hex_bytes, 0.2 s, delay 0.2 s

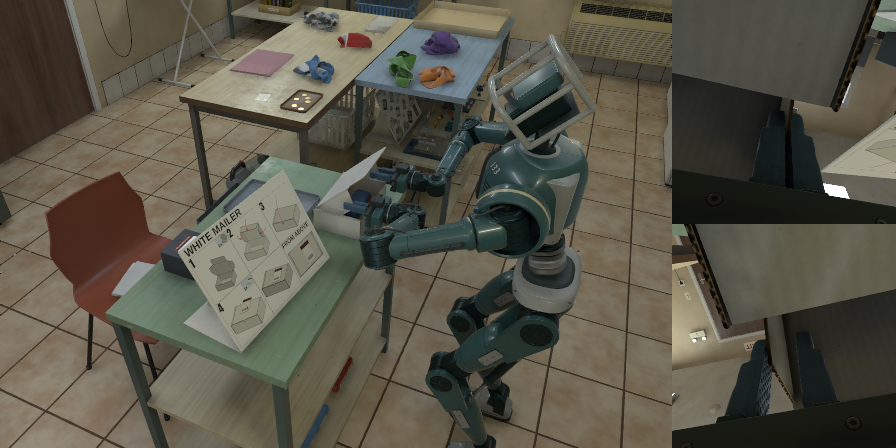R 130 989 1574, -90 4 43, -43 -1 -90, 20. L 38 989 1388, -92 4 39, -39 1 -92, 2. Base. Camera 1964, 0 61 79, 100 0 0

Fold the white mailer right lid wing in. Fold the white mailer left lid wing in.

7816D67A26A39237A3D12800800800800800800FF8800800800
